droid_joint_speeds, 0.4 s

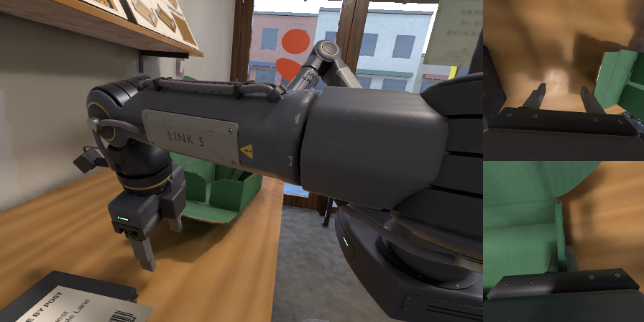R joints 13 36 32 118 -89 37 92, 490 -119 842, 46 6 -89, -11 -98 -13, 9. L joints 51 57 73 78 -57 85 13, 524 300 873, -3 -29 -96, -11 -95 29, 69. Torso joints 448. Base. Camera 356 634 1125, 15 -95 -28, -98 -18 9

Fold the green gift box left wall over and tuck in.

[-0.16, 0.09, 0.02, -0.08, 0.09, 0.35, -0.09, 1.00, 0.03, 0.12, 0.21, -0.06, 0.36, 0.06, 0.02, 0.36, -0.004, 0.000, 0.000, -0.002]
